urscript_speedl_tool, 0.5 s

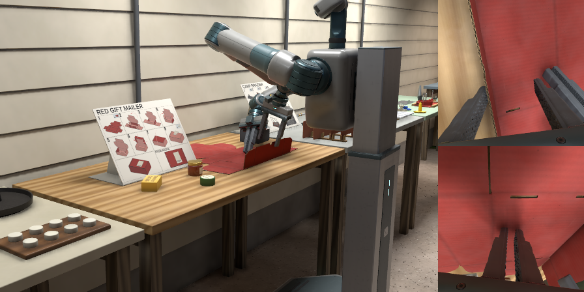R 132 513 2339, -22 76 -62, 80 -23 -56, 12. L 218 451 2267, -22 96 15, -79 -27 55, 75. Base. Camera 534, 0 21 98, 100 0 0

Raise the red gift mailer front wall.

speedl(in_tool([0.000, 0.001, 0.000, 0.00, 0.00, 0.00]), a=5) # right
rq_move(230) # right
speedl(in_tool([0.000, 0.049, 0.058, 0.22, 0.01, -0.01]), a=5) # left
rq_move(161) # left
set_base([0.000, 0.000, 0.000])
